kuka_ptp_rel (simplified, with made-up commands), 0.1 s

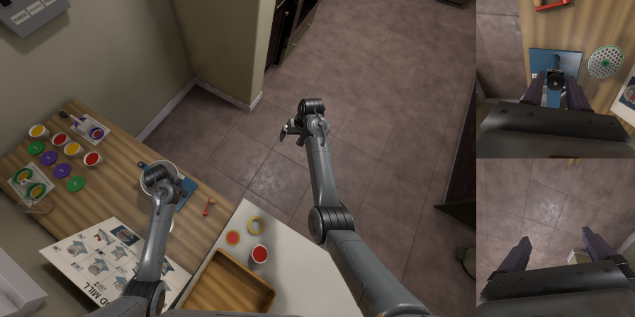R joints 32 -1 -1 63 -5 -95 7, 608 -220 270, 0 0 -100, 0 100 0, 94. L joints -6 0 0 95 33 -89 20, 387 287 164, 0 0 -100, -80 60 0, 41. Torso joints 728. Base. Camera 216 2 1012, 36 2 -93, 4 -100 0

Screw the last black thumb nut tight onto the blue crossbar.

L: PTP_REL {A1 0.02, A2 -0.02, A3 0.01, A4 -0.01, A5 0.03, A6 -0.01, A7 0.05}
L: GRIP(23.0)
